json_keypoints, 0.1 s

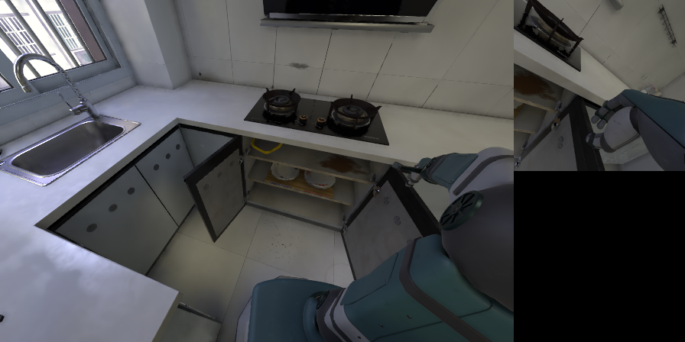R 467 -321 818, 18 -14 -97, 74 -63 23, 18, tips 15 30 125, 24 63 126, 7 63 126. Base. Head 6 46. Camera 20 181 1272, 69 7 -72, 10 -100 0
{"arm": {"points": [445.4, -303.3, 934.5, 453.0, -308.6, 813.3, 481.3, -332.7, 822.2], "thumb": [15.2, 30.1, 124.6], "index": [23.6, 63.4, 125.8], "middle": [6.6, 63.1, 125.5]}, "base": [0.0, 0.0, 0.000], "head": [0.099, 0.800]}

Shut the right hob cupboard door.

{"arm": {"points": [422.4, -357.6, 927.1, 421.4, -356.4, 805.6, 448.0, -384.2, 811.3], "thumb": [15.0, 30.1, 124.6], "middle": [6.6, 63.3, 125.6]}, "head": [0.097, 0.800]}
